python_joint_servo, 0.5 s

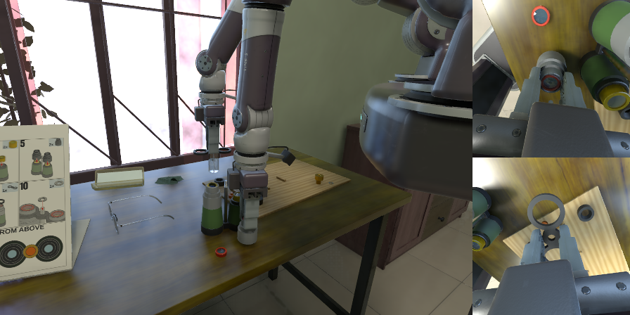R joints -7 55 11 80 0 35 -37, 528 -130 159, -1 0 -100, 70 -72 0, 22. L joints -32 42 44 87 0 7 71, 343 13 65, -1 0 -100, 63 -77 -1, 28. Torso joints 789. Base. Camera 133 481 382, 44 -84 -33, -88 -47 3
right.servo_j([-0.128, 0.958, 0.192, 1.388, -0.005, 0.610, -0.638])
right.gripper.move(0.022)
left.servo_j([-0.556, 0.737, 0.776, 1.514, 0.001, 0.119, 1.241])
left.gripper.move(0.028)
torso.move(0.789)
base.move(0.000, 0.000, 0.000)

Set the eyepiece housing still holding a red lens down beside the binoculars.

right.servo_j([-0.128, 0.958, 0.192, 1.387, -0.004, 0.611, -0.638])
right.gripper.move(0.000)
left.servo_j([-0.556, 0.767, 0.778, 1.492, 0.002, 0.109, 1.240])
left.gripper.move(0.000)
